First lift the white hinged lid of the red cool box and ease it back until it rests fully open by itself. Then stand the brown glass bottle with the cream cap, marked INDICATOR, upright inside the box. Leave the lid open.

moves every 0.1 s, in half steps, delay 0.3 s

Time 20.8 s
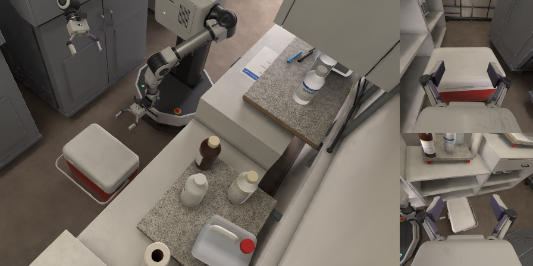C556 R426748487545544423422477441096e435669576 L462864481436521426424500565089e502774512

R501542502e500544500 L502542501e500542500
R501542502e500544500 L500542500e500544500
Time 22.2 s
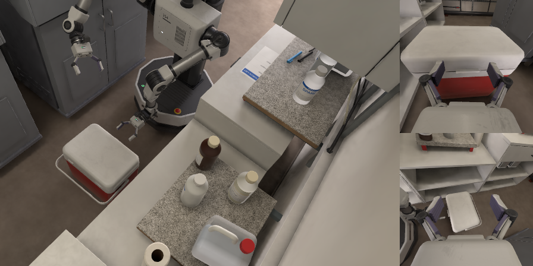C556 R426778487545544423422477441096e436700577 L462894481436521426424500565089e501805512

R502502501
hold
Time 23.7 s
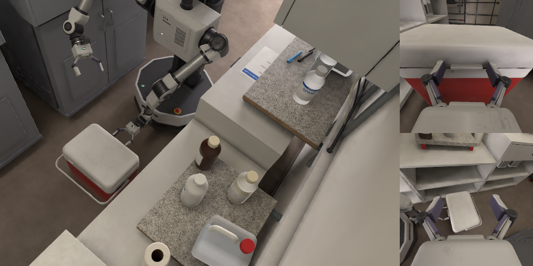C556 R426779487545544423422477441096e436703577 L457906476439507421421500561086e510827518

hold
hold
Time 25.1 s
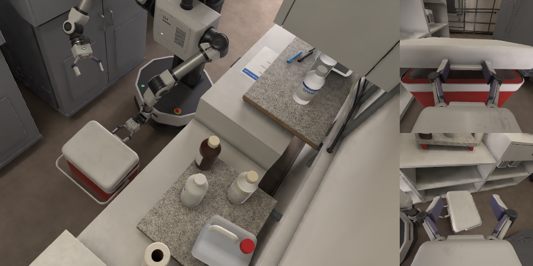C556 R426779487545544423422477441096e436703577 L456891475439499421421499561070e505817515

L472416457
L469422454
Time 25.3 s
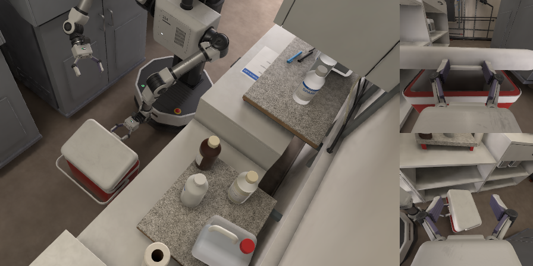C556 R426779487545544423422477441096e436703577 L454882473439493421421499562070e502811513

L465428451
L462430447498502499500
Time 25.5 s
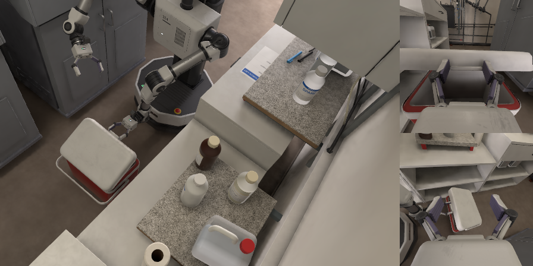C556 R426779487545544423422477441096e436703577 L452874469438488422422499562070e501805512

L461436444501502496500
L460442442506502491500
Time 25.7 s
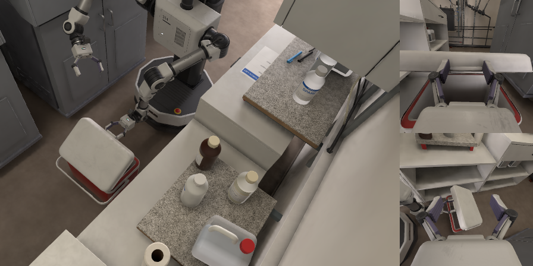C556 R426779487545544423422477441096e436703577 L449866465438487422422499562070e499798510

L458450439512504487500
L459454437517504484500
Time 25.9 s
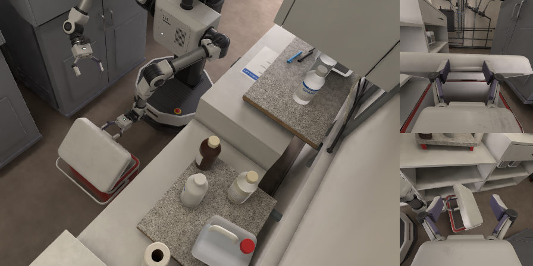C556 R426779487545544423422477441096e436703577 L445859459438487422422499562070e497792509

L457460435520502480500
L455464434522502479500
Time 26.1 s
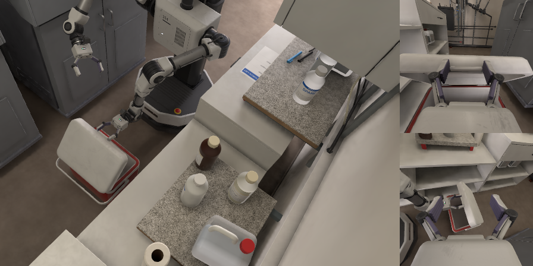C556 R426779487545544423422477441096e436703577 L440853453438492422422499562070e496785508

L454470432522504481500
L456476432517504484500
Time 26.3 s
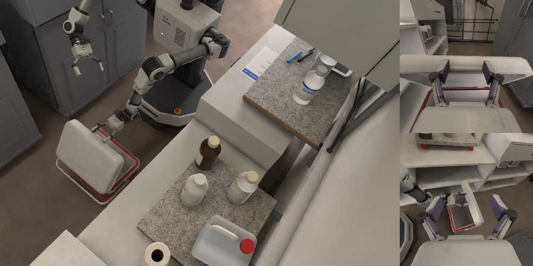C556 R426779487545544423422477441096e436703577 L436848447437501422422499563070e496778507

L454482430514504487500
L456486432509504490500
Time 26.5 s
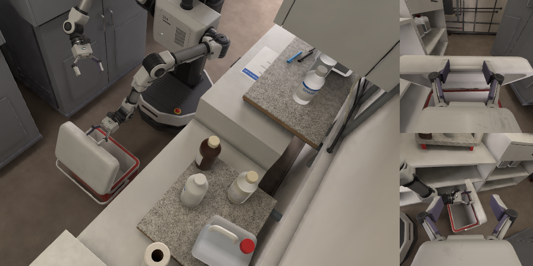C556 R426779487545544423422477441096e436703577 L430845440438514423422499563070e496771506

L463492443505504495500
L473496454
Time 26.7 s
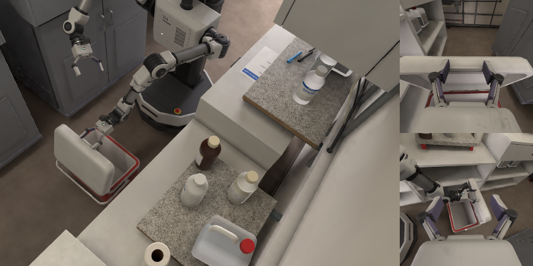C556 R426779487545544423422477441096e436703577 L425842432439522424422500563070e498769504

L486496474498502499500
hold
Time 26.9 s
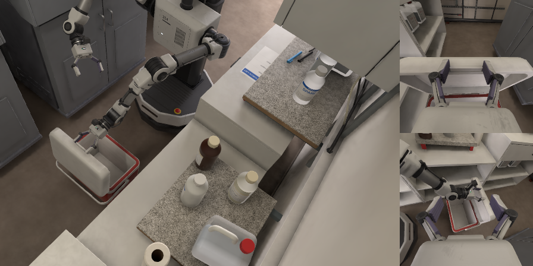C556 R426779487545544423422477441096e436703577 L420841425439527426422499563070e499772502

hold
hold
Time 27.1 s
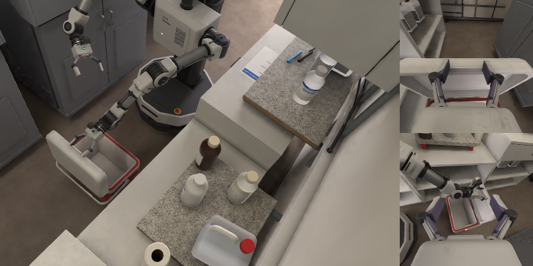C556 R426779487545544423422477441096e436703577 L417841421439528426423499563070e501778500

hold
R502504501
R502508501e499512498 Le501500496
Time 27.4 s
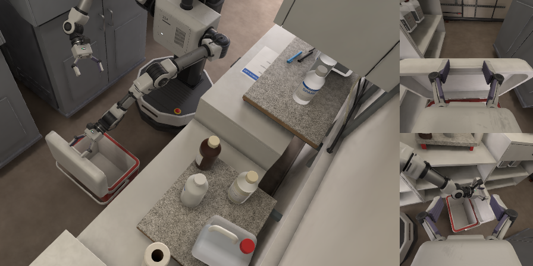C556 R426779487545544423422477441096e436703577 L417841421439528426423499563070e501780500

R502514501e500516500 Le501500496
R502518501e500520500 L503496497e501500498
R502520501e501522498 Le501498498
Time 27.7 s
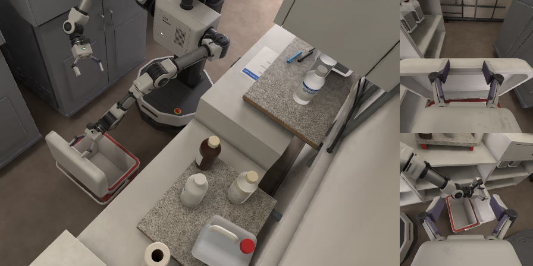C556 R426779487545544423422477441096e436703577 L417841421439528426423499563070e501780500

R501524502e498526499 Le501498498
R501528502e498530499 Le501498498
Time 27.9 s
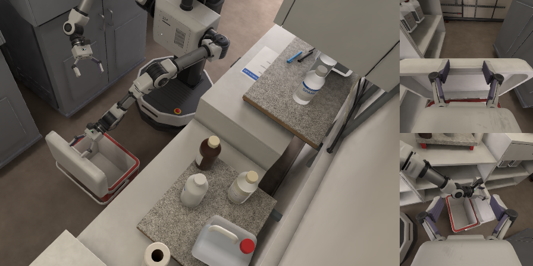C556 R426781487545544423422477441096e436704577 L417841421439528426423499563070e501780500

R502532501e501534498 L504494499e500500500
R502536501e501536498 Le500500500
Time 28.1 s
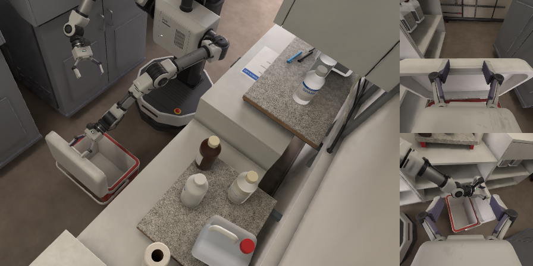C556 R426783487545544423422477441096e436707577 L417841421439528426423499563070e501780500

R504538501e501540498 Le500502500
R502540501e500542500 Le501504502
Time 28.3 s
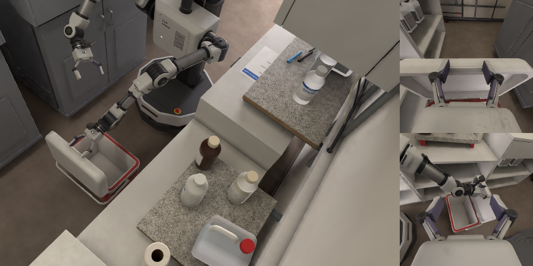C556 R426786487545544423422477441096e436709577 L417841421439528426423499563070e500780500

R502542501e500544500 Le501506502
R501542502e498544499 Le501506502
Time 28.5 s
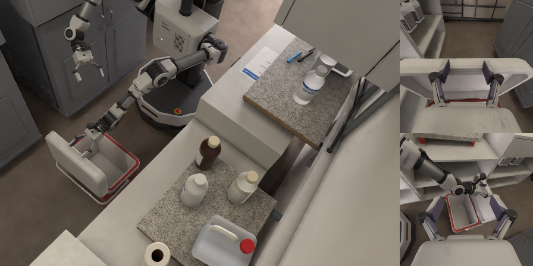C556 R426790487545544423422477441096e436713577 L417841421439528426423499563070e500779501

R501544502e499544498 Le503508503
R502546501e499546498 Le503508503
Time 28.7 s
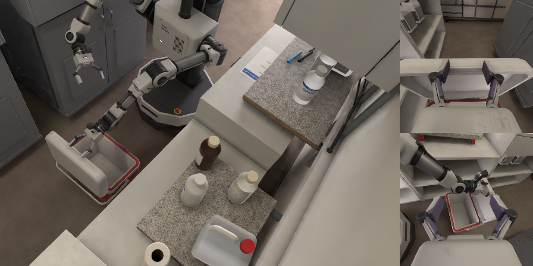C556 R426794487545544423422477441096e436718577 L417841421439528426423499563070e500780501

R502548501e499548496 Le503510503
R502548501e499548498 Le503510503
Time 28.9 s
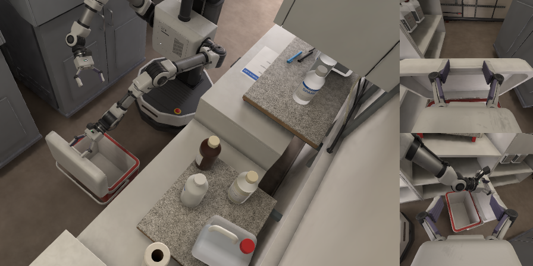C556 R426798487545544423422477441096e436722577 L417841421439528426423499563070e500780502

R502548501e499546498 Le505512505
R502548501e499546498 Le505512505
